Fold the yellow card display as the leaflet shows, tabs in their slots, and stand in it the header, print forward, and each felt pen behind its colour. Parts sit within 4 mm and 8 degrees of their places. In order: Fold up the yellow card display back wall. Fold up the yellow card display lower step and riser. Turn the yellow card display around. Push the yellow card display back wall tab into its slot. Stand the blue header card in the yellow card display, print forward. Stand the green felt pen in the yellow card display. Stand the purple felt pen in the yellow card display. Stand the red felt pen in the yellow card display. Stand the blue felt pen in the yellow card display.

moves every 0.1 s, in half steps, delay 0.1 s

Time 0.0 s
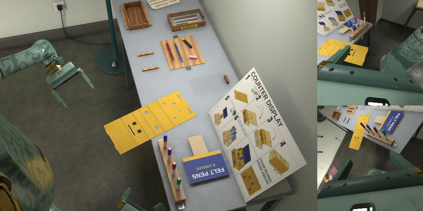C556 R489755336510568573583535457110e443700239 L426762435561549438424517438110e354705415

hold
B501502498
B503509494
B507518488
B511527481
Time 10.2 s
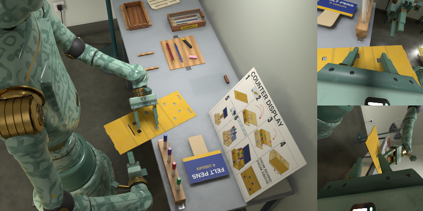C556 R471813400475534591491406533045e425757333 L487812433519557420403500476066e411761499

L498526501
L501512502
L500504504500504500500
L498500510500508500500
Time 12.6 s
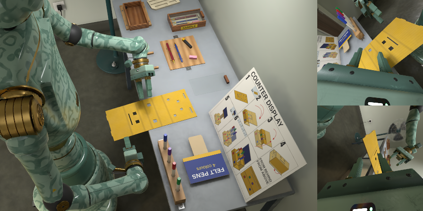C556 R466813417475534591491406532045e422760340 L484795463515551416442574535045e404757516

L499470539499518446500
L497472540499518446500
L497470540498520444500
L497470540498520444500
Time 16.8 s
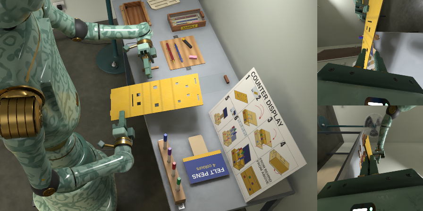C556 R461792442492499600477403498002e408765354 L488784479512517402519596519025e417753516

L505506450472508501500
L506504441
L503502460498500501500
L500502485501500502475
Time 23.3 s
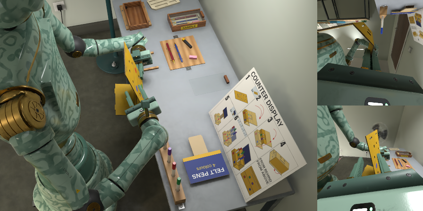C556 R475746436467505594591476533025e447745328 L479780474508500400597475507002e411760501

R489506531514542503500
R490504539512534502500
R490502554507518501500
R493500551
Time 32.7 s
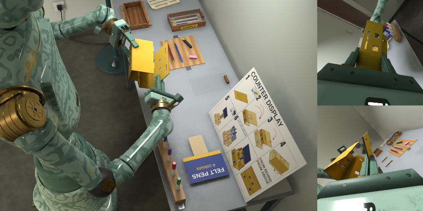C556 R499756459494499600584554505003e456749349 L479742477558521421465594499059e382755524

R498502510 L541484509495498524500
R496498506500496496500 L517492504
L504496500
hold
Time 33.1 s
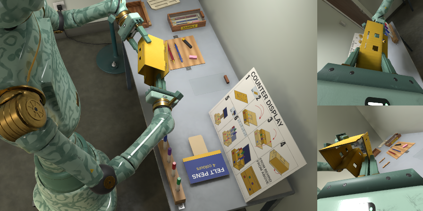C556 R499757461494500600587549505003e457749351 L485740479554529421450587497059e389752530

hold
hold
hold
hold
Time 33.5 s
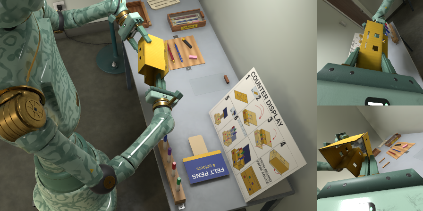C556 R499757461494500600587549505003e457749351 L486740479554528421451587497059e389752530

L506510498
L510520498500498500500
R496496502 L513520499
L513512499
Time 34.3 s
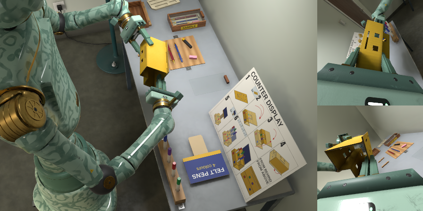C556 R500757460494501600587549504003e457749350 L487744479554528421450587497058e390753528

L499512498
L499510498
L499508498
L497508499
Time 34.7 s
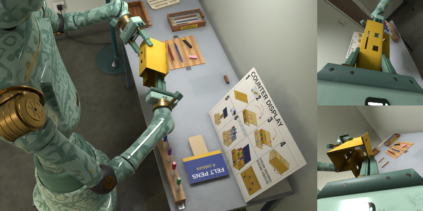C556 R499758460494501600587549505003e456749350 L487745479555528421450587496058e389754528

L495500498
L490492498
L490492498500502500500
hold
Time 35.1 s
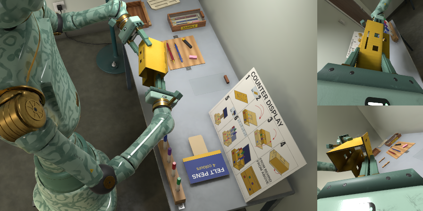C556 R499757461493500600587549506003e456749351 L486744479555529422451587497059e388753528

R500496500
hold
hold
B502498503
B507493511
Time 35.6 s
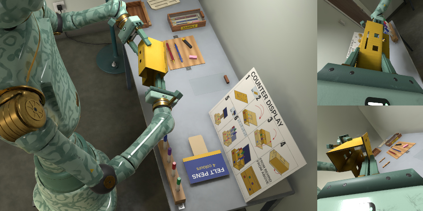C556 R499757461493500600587549506003e457749351 L485744479555528421451587496058e388753528

B514485522
B520478531
B524474536
B525474538
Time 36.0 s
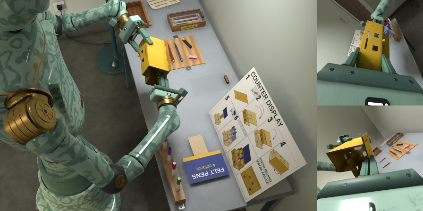C556 R504757463486500599586549512003e472749350 L489744480561528426451587493058e388753521

B522476535
B517481527
B511488516
hold
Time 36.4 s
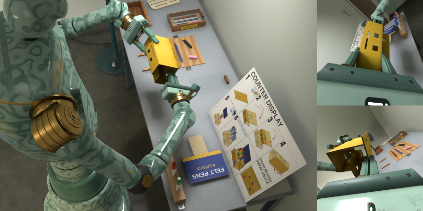C556 R510757466477500597585549520003e487749351 L494744482567528431452587489058e389753514

hold
hold
hold
hold
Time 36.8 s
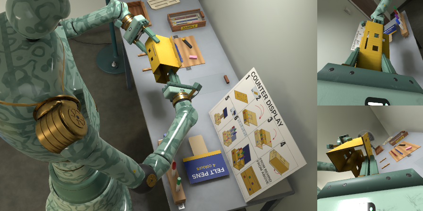C556 R510757467476500597585549521003e487749351 L494744482567528432452587488058e390753514

hold
hold
R498498501500500500519 L498498501500500500500
hold
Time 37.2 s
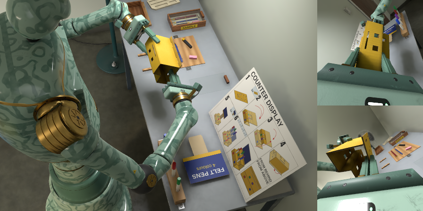C556 R511757466476500597585549521005e487749351 L494744482567528432452587488058e389753514

hold
hold
R500500494
R508500458
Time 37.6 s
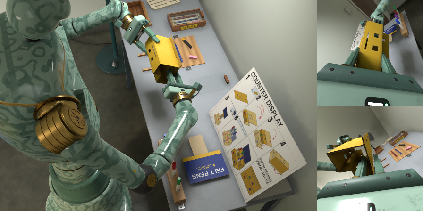C556 R511757466476500597585549521022e487749350 L494744482567528432452587488058e390753515

R519500416 L501502497499500503500
R523498404 L513526490496500517500
R518498419e481500449 L526556485492498534500
R511500454e484506477 L535570485490498543500
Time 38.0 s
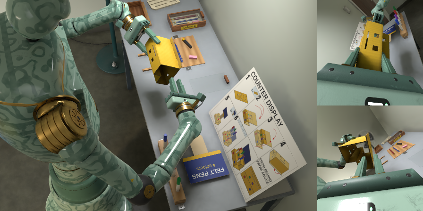C556 R514756451477500597585549520022e485748338 L496748481565532431445582487058e393753516

L536572487489498546500
R499498498 L533572486490498548500
L532572482490496548500e559494497
L532570482491496547500e563496489
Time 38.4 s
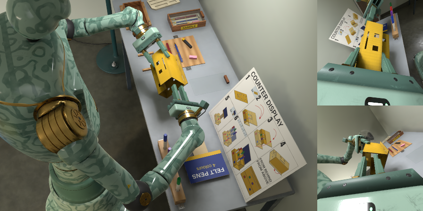C556 R515757447476500597585549520022e484748337 L503764478552547428421558480058e405751517

L532570482491498545500
L532568484491498545500
L532568482489498546500
L530568483489496546500
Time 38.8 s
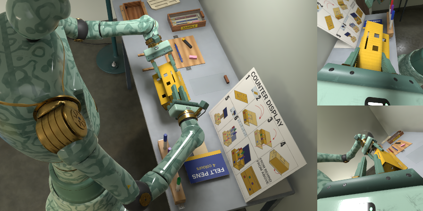C556 R515757447476500597585549520022e484748337 L510779474535556425407526475058e421749514

L526568485491496545500
L520570490495498530500
L512570493499500513500
L504556498
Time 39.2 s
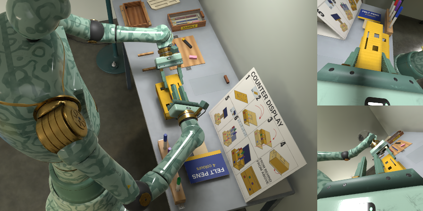C556 R515757447476500597585549520022e484748337 L516794471521559422404499474058e435746507

L500534500503498501500
L498518501
L498512501
R500500500 L500508500
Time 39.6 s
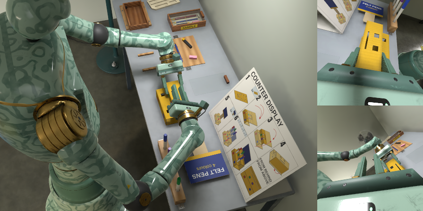C556 R515757447476500597585549521022e484748337 L516800471521559422404498473058e436746504

L500506500502500499513
hold
hold
hold
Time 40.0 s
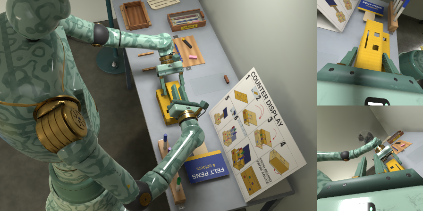C556 R515757447476500597585549521022e484748337 L516801471521559422404498473071e436746504

hold
hold
R519524473488496486500 L500458500
R537548443476492469500 L499416503
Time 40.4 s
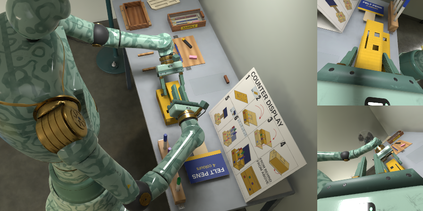C556 R515757447476501597585548521022e485747336 L516801471521559422404498473071e435746505

R548560428469488463500 L493398514504500500500
R546560429470488465500 L487404525511502500500
R547560431470490465500 L481408538515502500500
R547560431469490463540 L476412547518500501500
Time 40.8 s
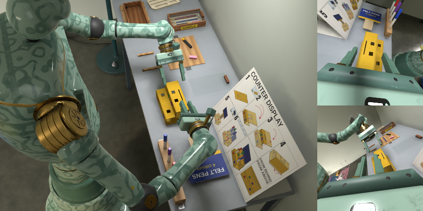C556 R525770432472528592594529520022e490740331 L514781475521564426404500473071e430742517

R549560430469490463540 L473414550520500500500e484460555
R549560430470490465540 L476420547518502501500e489460546
R544566438472490469525 L485448530512502502500
R536570450475492471500
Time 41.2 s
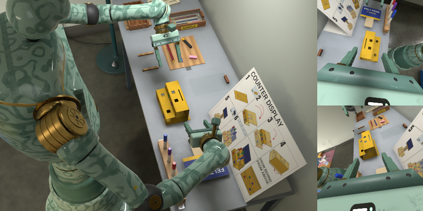C556 R536783417476553581597508523079e493736330 L510764485521573435404504473071e427734526

R522574469484496483500
R510570483
R504546494
hold
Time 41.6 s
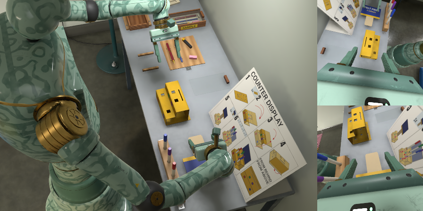C556 R540798411479562576597500526082e493739335 L509763485520574436404503473071e427734526

hold
hold
hold
R498520501 L500498500
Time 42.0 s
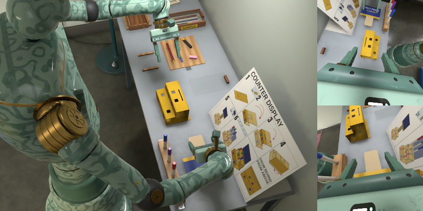C556 R540799411480562575597500526082e493739335 L509763485520574436404503474071e427734526

R496542502
R497550503500498500500
R499548503
R498542501
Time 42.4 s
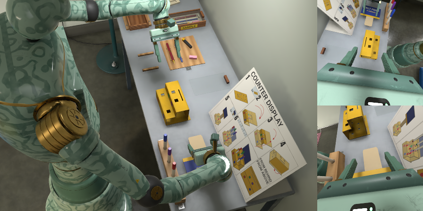C556 R540807412479562575596500527082e493742342 L509763485520574436404503474071e427734526

R497536499
R500524500
R501512502499500498468
hold
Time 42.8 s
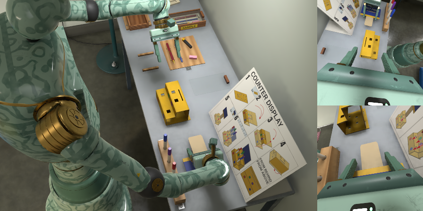C556 R540813412479562575596500527082e493743347 L509763485520574436404503474071e427734526

hold
hold
R499494498 L498500501500500500468
R499470498
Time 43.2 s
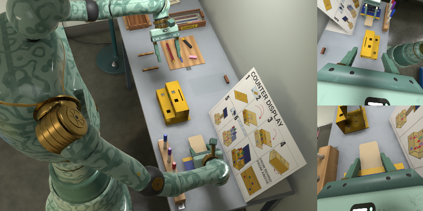C556 R540814412479563575596500527059e493743346 L509763485520574436404503474071e427734526

R499444503 L501494502
R495432513498496494500 L512464512506500500500
R488434529495490487500 L522436527511500500500
R482442551489484474500 L528420536513500501500
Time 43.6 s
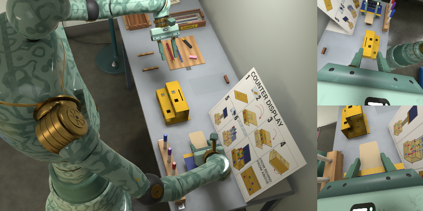C556 R539803414480565574596497528059e493740337 L511758487520576438404504474039e430729528

R477450570485478463500 L528418536513500501500
R475452580483474459500 L528416536513500499500
R476452582481474460500 L528418536513500501500e538440503
R476452582481474460500 L528418536515500500500e540440498
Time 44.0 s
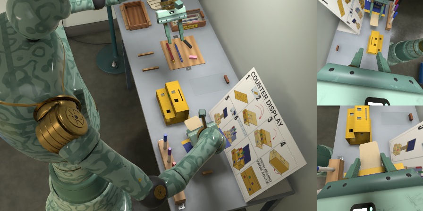C556 R534792428487576563586477545059e497736339 L517741495520581445404506474039e438716531

R478452581483474459500 L527424532513500501500
R476452582482474458500 L515452520508500499500
R476450582480474458500 L505482507
R476450582480476458500
